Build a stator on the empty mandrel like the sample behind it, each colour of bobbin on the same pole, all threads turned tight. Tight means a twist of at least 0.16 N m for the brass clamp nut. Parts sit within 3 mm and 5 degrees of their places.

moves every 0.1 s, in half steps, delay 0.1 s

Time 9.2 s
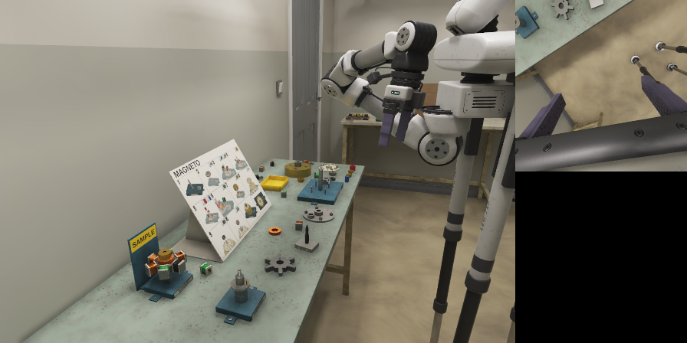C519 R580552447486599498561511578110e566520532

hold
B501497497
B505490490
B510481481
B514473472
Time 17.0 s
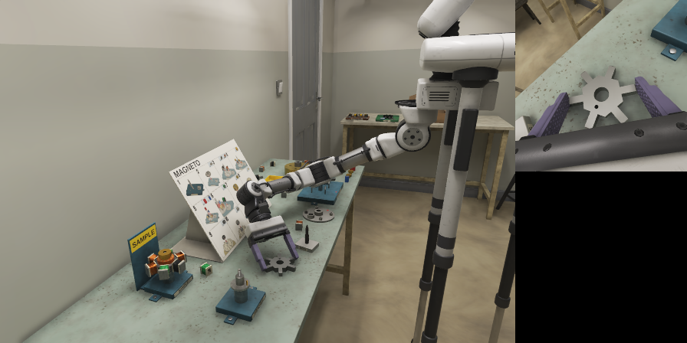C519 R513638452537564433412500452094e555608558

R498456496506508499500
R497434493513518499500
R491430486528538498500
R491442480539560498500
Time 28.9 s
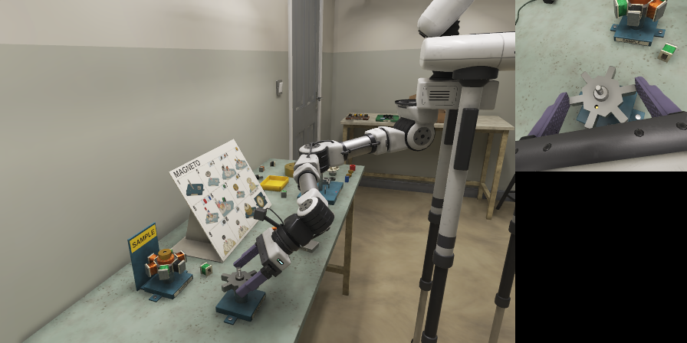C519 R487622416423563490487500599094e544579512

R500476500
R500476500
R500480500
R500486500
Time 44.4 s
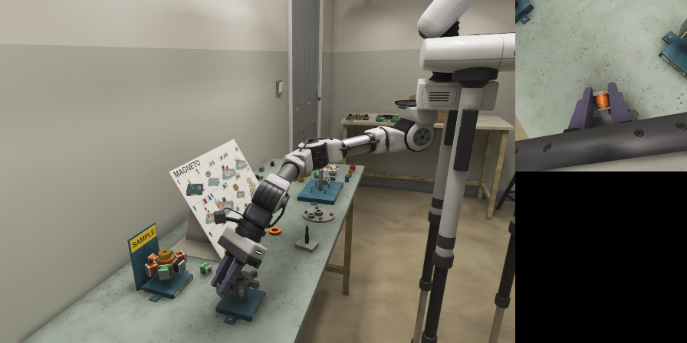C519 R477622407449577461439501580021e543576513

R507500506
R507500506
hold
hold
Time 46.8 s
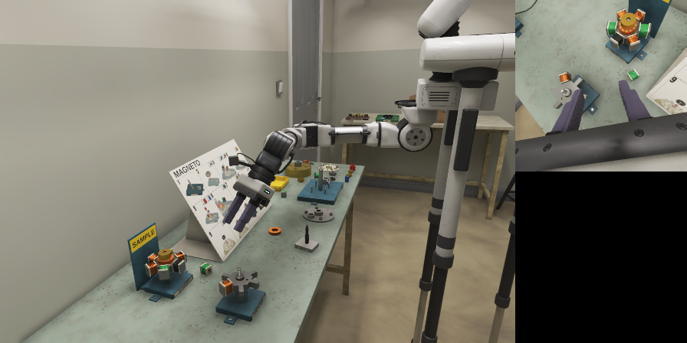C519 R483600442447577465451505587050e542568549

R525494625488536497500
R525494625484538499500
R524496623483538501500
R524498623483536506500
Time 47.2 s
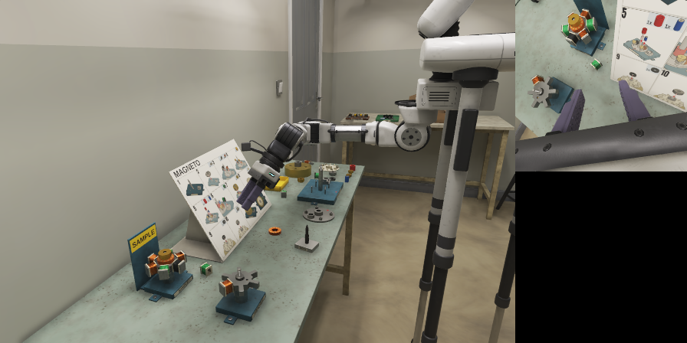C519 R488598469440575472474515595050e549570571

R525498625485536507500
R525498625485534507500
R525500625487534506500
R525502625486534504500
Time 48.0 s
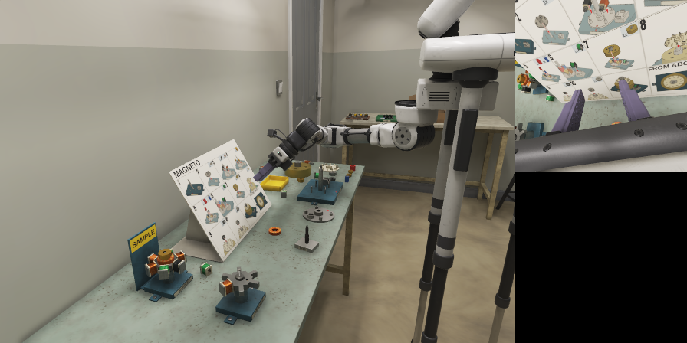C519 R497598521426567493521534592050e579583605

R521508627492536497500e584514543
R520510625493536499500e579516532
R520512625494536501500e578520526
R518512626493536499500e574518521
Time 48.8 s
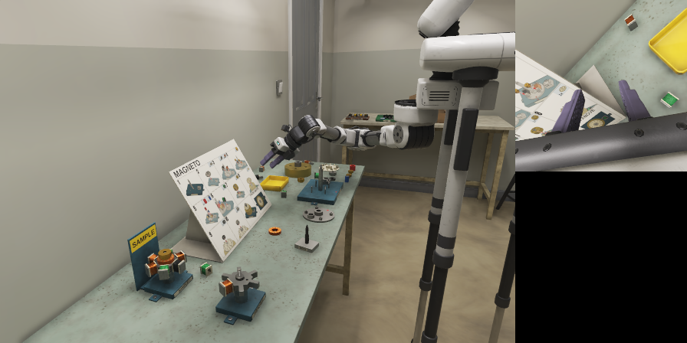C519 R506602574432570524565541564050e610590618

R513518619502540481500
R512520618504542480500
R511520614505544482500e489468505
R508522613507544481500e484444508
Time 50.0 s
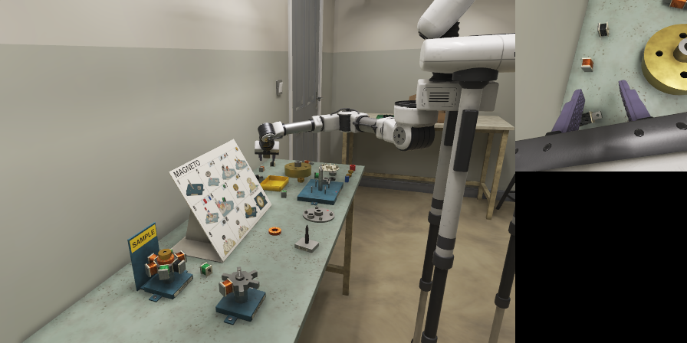C519 R506618648503570571600505492050e595569616

R464544580507508492500
R469540558505502496500
R481532531
R493524508
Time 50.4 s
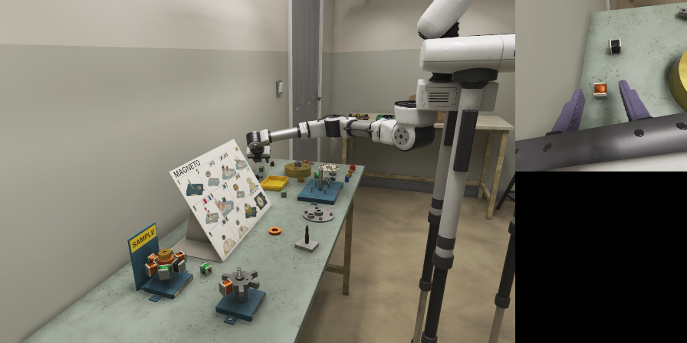C519 R499626665513565575599499484050e581573609

R497514499
hold
hold
R499502498
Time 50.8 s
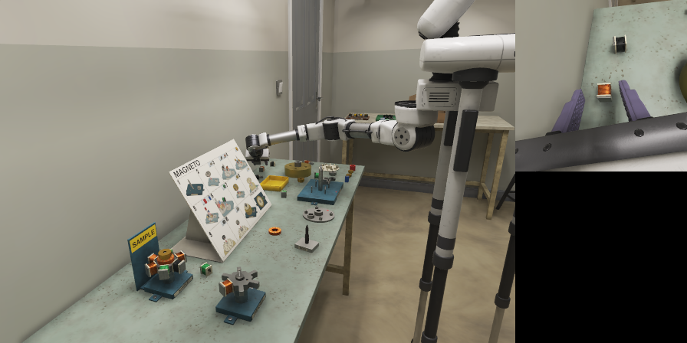C519 R499629666512565575599500485050e580575608

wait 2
R503506505500498500500
R505514511
R505522511500496500500
R503524505500496500500
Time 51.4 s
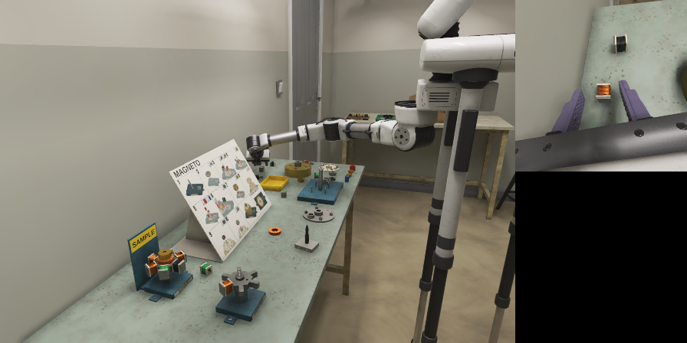C519 R499630667511565576599500486050e581576608

R501526502
R500526500501498502500
R500522500
R501514502
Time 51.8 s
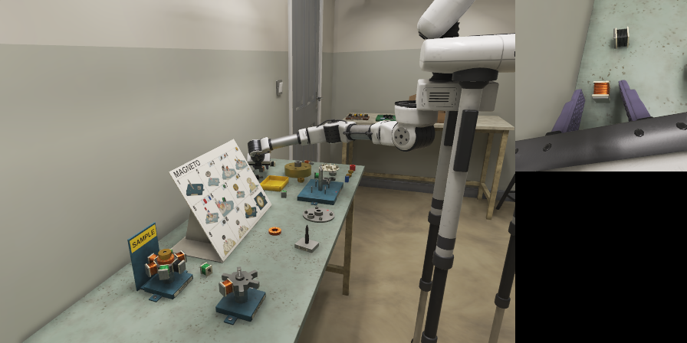C519 R499636668509564576599500488050e582578608

R500508500
hold
hold
R500500500500500500460
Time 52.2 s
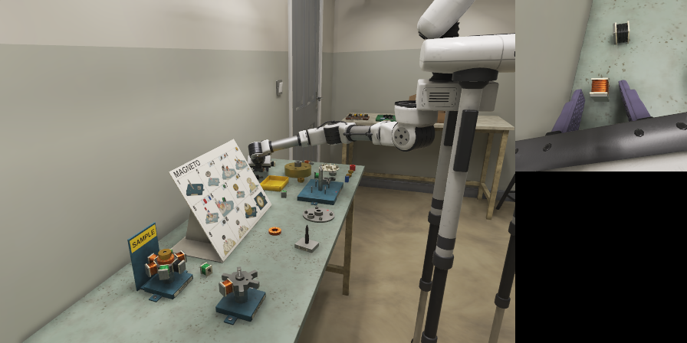C519 R500638668509564576599500488050e582579608

R500500500500500500460
R500500500500500500460
hold
R500500500500500500460
R500500500500500500467
hold
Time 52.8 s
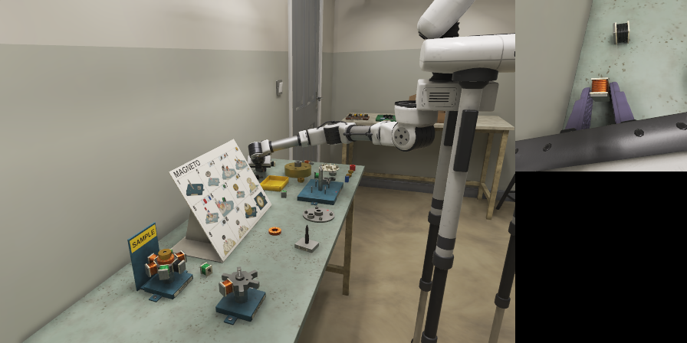C519 R500638668509564576599500488022e582579608

hold
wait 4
R500492500
R501482497
R511470482
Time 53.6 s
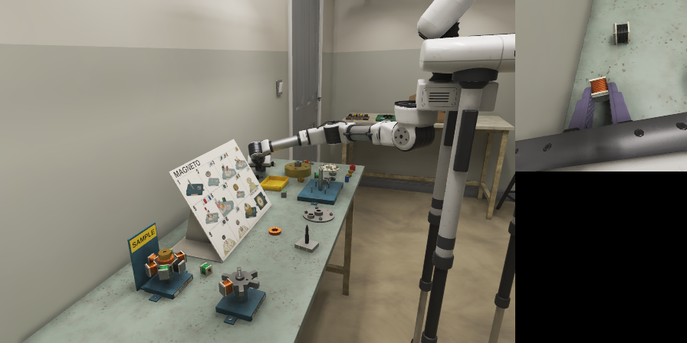C519 R500637668509564576599500488021e582579608

R521462460498498501500
R533454432494492505500
R537452408489488509500
R534454396484480512500
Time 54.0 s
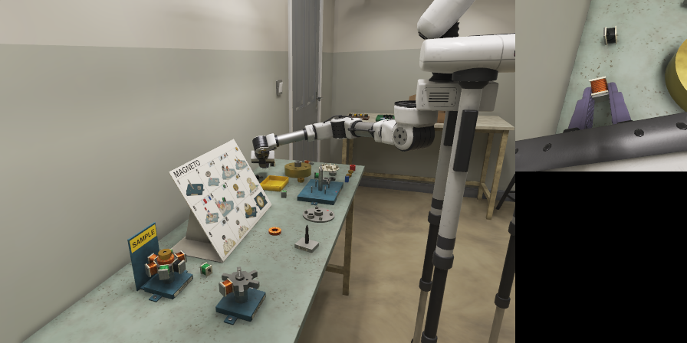C519 R504629658504567575600503492021e590575614

R527460391480474514500
R518462391481466515500
R513464390481460515500
R510468392483456515500
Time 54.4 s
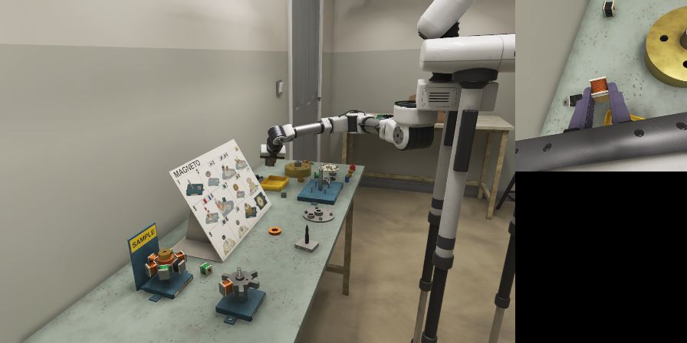C519 R509620635482575564598513512021e607571620

R505468392485454516500
R502470389491452515500
R500468385497450517500
R498470382500452515500
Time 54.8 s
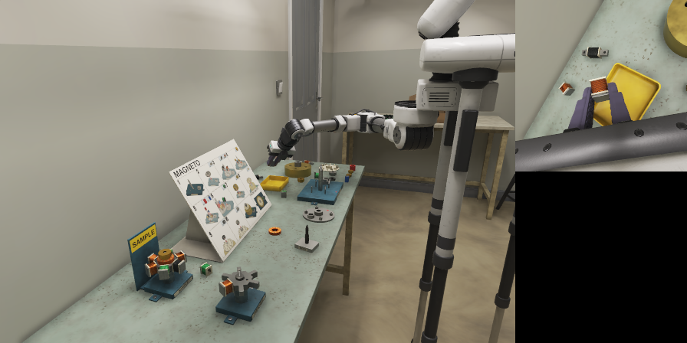C519 R511614612455576547587525542021e619571623

R498470380502456514500e517502503
R496474376503458512500e496496500
R498476376506460508500e479492498
R495478375508460503500e458486495
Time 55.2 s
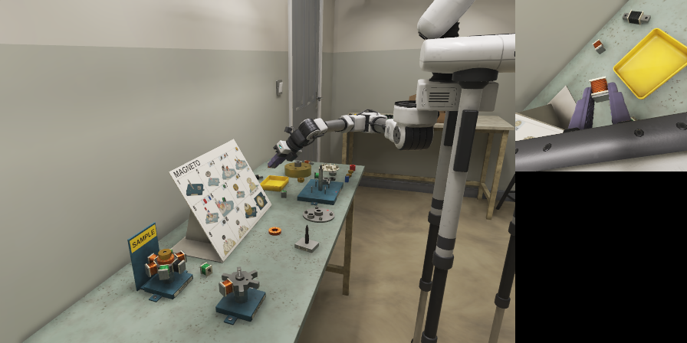C519 R511608587436570531567532567021e622572623

R495482375509460500500e448480493
R492486374510460498500e433476489
R491488374510460498500e427480485
R491494374510460498500e422482479
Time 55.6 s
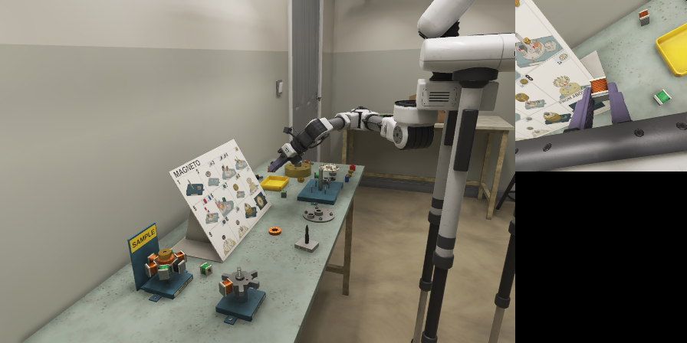C519 R510604560429568516544526586021e612568622

R489492375510460498500e416478470
R490498373508460498500e413486463
R488500373508460498500e412488457
R488504373507460497500e415486453
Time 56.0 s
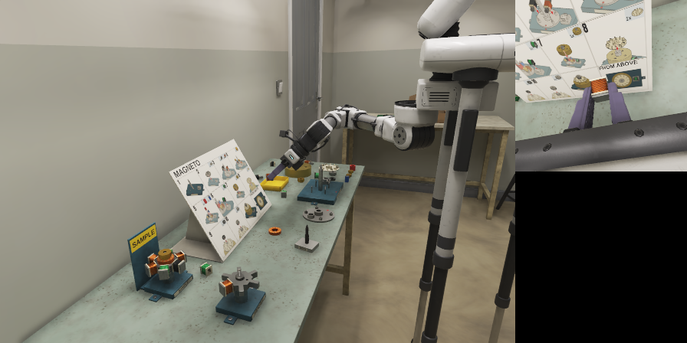C519 R508603533427569500518519597021e594564616

R488508373508462494500
R489508375508462494500
R491512374506460495500
R492516376507458497500e428494434
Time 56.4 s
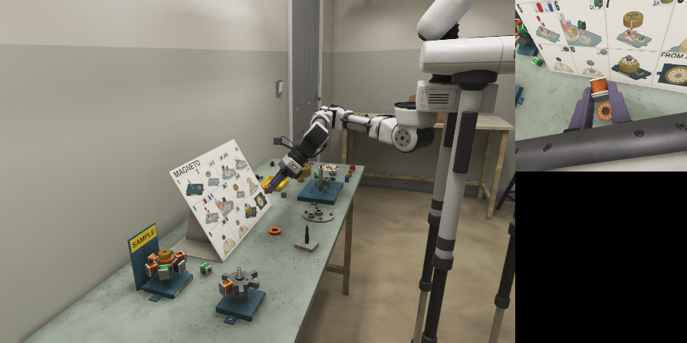C519 R505605507432572485491512599021e575561604

R492516376507456501500e433494432
R493516375505456506500
R495518375502458510500
R496520376501464513500
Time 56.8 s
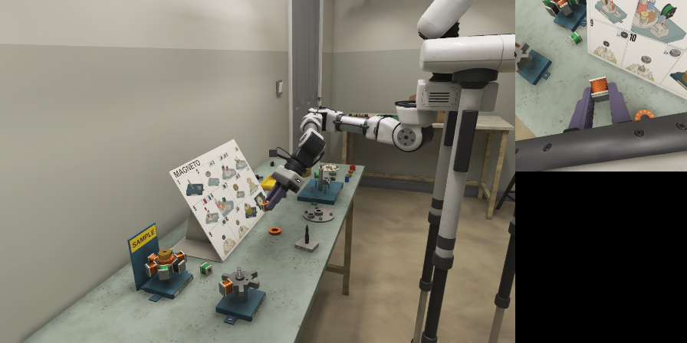C519 R504608480439572468460507592021e560561590

R495520375500470515500e448524420
R500522375499476516500e451524412
R501524374497482512500
R504526375497490508500
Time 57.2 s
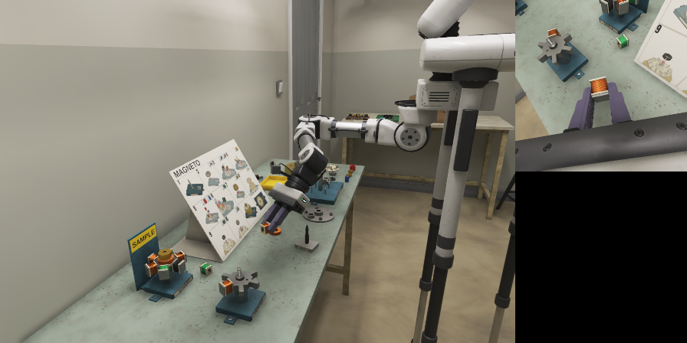C519 R504613453440566456442502581021e549565573

R505528381498496505500e466526392
R500534403
R491540432
R488534464
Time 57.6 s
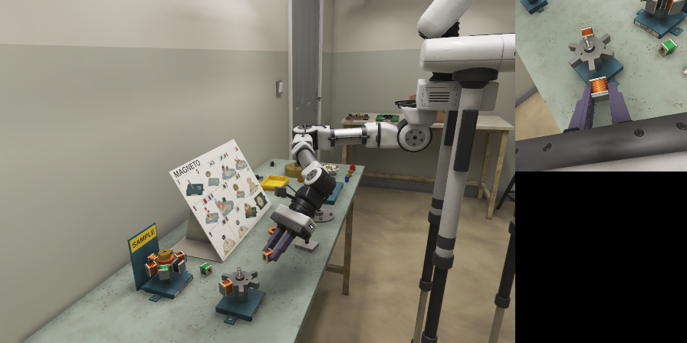C519 R505619430439564453439500579021e542571551

R489522485500500500500
hold
R498502501
hold
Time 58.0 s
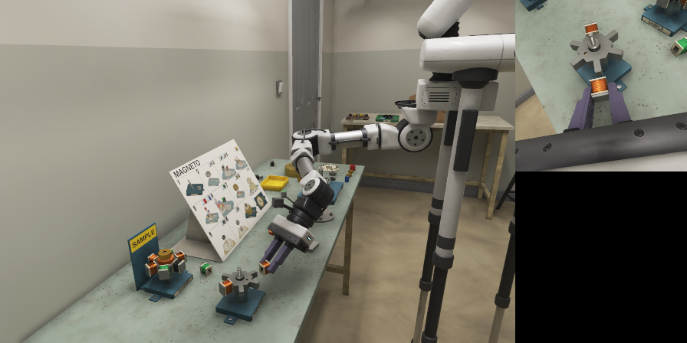C519 R503623427439564453439500579021e541575545

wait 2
R500500500
R497502499
R495502498
R494502496
R494502496
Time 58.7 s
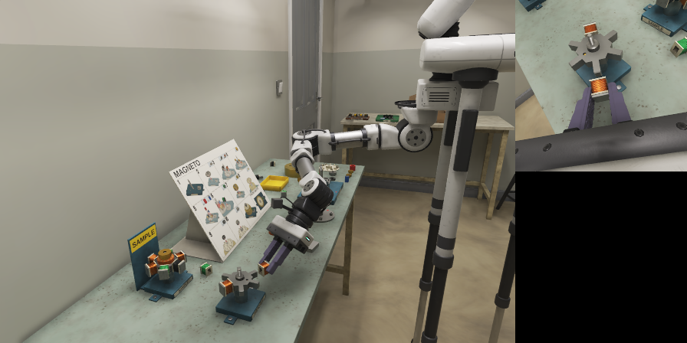C519 R502624427439564453439500579021e541575545

R494500496
R493500494
R493498494
R493500494
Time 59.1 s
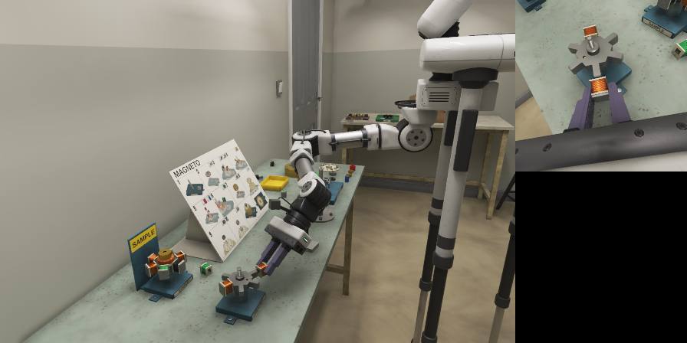C519 R501624426439564453439500579021e541575544

R493500494498502501500
R493500494
R493500494500500500500
R493500494
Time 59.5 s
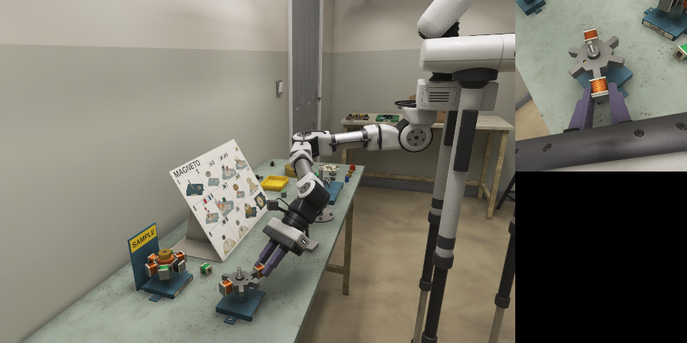C519 R499624425439564453440501580021e541576543

R491500495
R491500495
R492500493
R492498493
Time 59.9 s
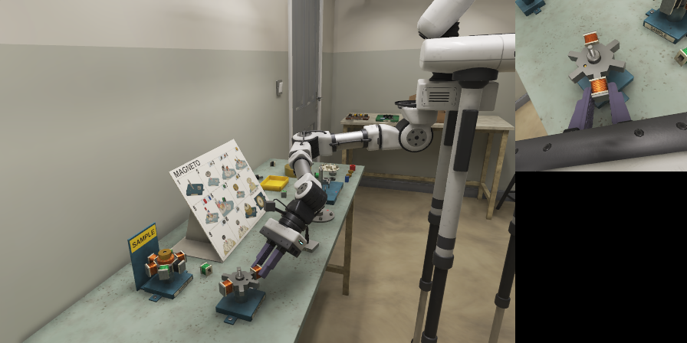C519 R497624423439564453440501580021e541576542

R493498494
R493500494
R493500494
R493500494
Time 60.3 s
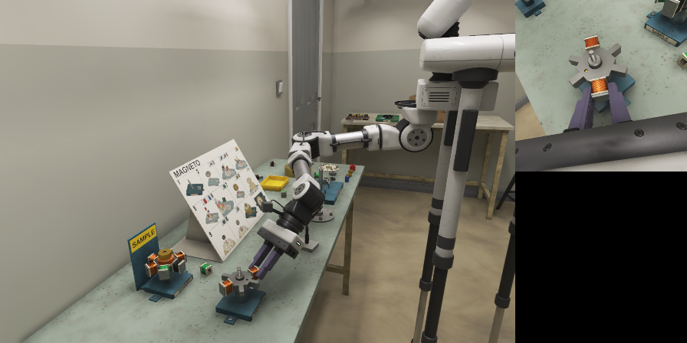C519 R496624422439564453440501580021e541576540

hold
R497500499
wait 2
R497500499500500500510
R497500499500500500509
hold
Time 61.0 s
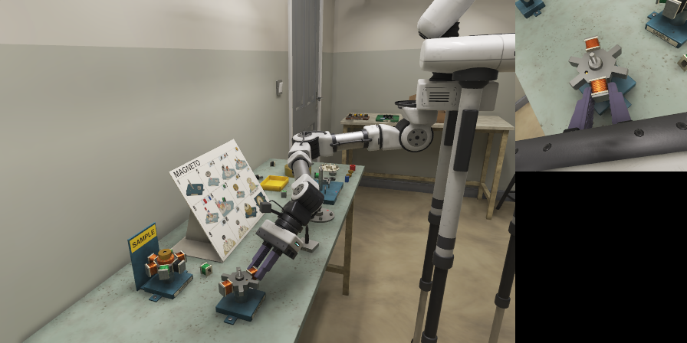C519 R495624421439564453440501580021e541576539

hold
hold
hold
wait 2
R500492500e499488503
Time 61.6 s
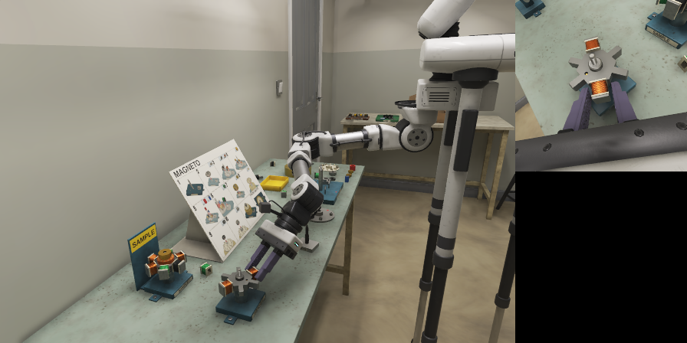C519 R495624421439564453440501580030e541576539

R501480502
R501454502
R501434511500500500520
R503432549
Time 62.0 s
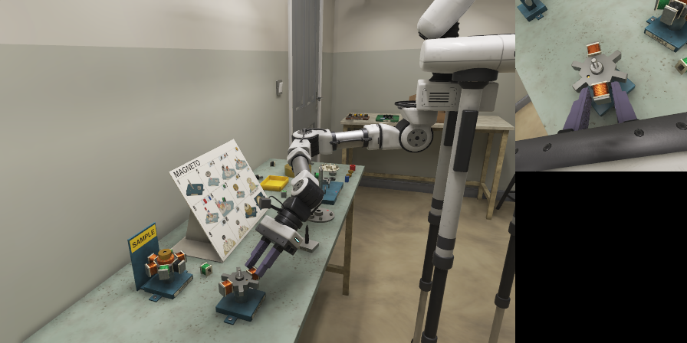C519 R495620422439564453440501580030e541572540

R506444590500502500500
R509460615501504497500
R510474623501506497500e530466607
R509482626504508498500e537472609
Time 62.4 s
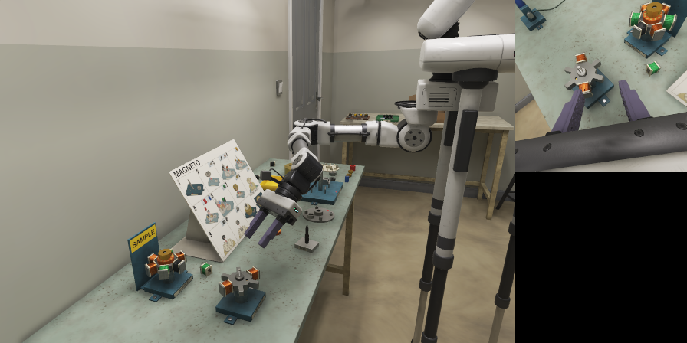C519 R496607437439564454441501581050e543566555

R509488626505512497500e541478600
R509490626505514497500e547478593
R508494628505516497500
R509494630505520497500
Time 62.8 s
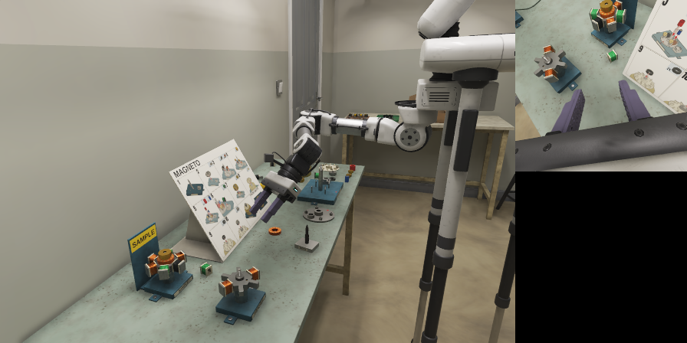C519 R498604464436566461447499585050e552560577

R508496628506522499500
R508496628509522500500e564476572
R507496629510520502500
R508498628512520503500
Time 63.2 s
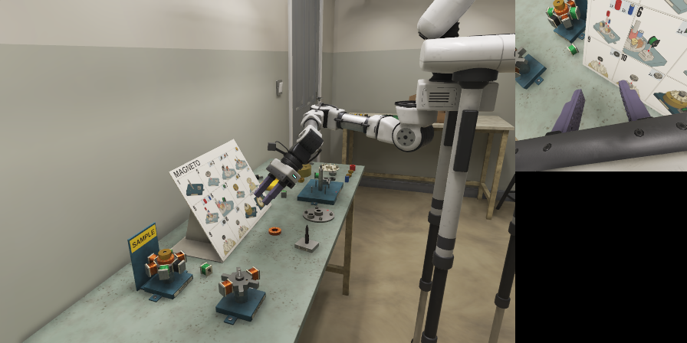C519 R500603491431568473460495592050e565557594

R508498628512522503500
R508500628512522503500e574480552
R508500628512522503500e577478548
R510500627512520501500e578482541
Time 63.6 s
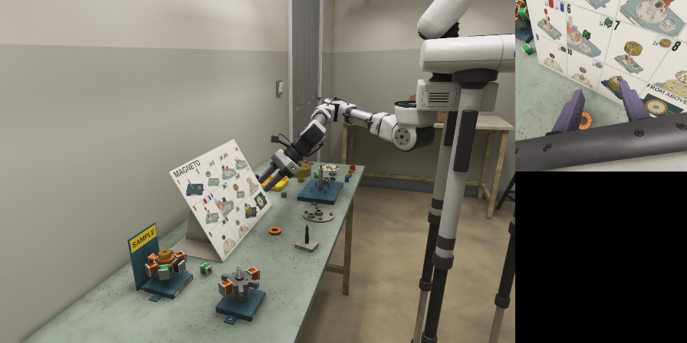C519 R501602518427568490474487596050e580554607

R510500627511520499500e581482538
R510502627511520499500
R509502626511522499500
R510502627510522498500
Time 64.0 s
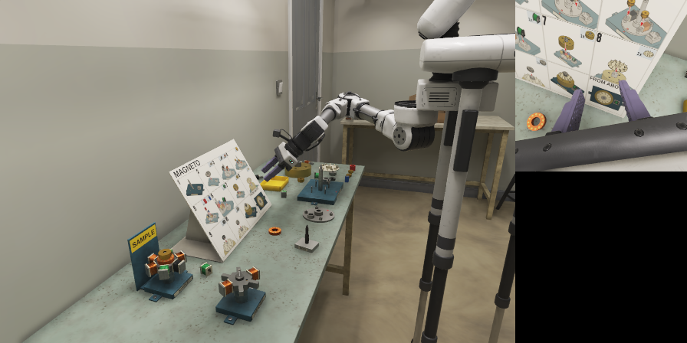C519 R503602545426567506489479597050e598550616

R510504627508520498500e575486519
R512504627508520498500
R512504627508520498500
R512506627508520498500
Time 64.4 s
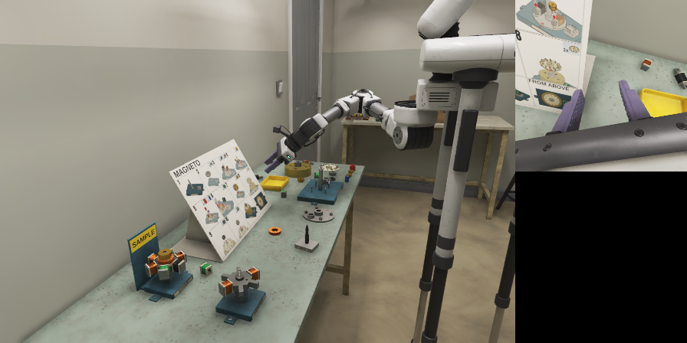C519 R505603572429567521503473596050e613548620

R510508627505518497500e555496505
R511508625501516497500e554494504
R513508624497516497500
R513510624494514496500
